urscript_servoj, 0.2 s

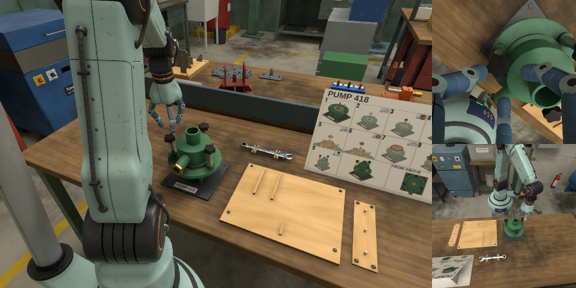R joints -26 4 114 -4 55 102, 351 173 211, 0 1 -100, 28 -96 -1, 43, tips 0 -29 147, 26 15 146, -26 15 147. Torso joints 273. Base. Camera -199 -261 653, 71 35 -61, 43 -90 -2
servoj([-0.4589, 0.0616, 1.9854, -0.0694, 0.9628, 1.7839])
rq_move(177)
set_thumb([0.000, -0.029, 0.147])
set_index([0.026, 0.015, 0.146])
set_middle([-0.026, 0.015, 0.147])
set_torso([0.273])
set_base([0.000, 0.000, 0.0000])

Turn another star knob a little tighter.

servoj([-0.4106, 0.0731, 1.9207, -0.0661, 1.0123, 1.3300])
rq_move(178)
set_thumb([0.000, -0.030, 0.146])
set_index([0.025, 0.015, 0.146])
